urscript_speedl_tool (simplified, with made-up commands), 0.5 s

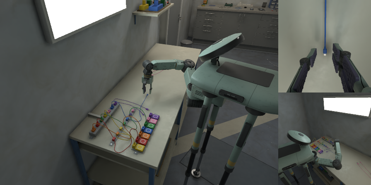R 62 903 1308, 0 100 0, -94 0 33, 39. Base. Camera 1810, 0 57 82, 100 1 0

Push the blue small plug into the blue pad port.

speedl(in_tool([-0.002, -0.001, 0.006, 0.00, 0.01, 0.00]), a=5)
rq_move(211)
set_base([0.000, 0.000, 0.000])
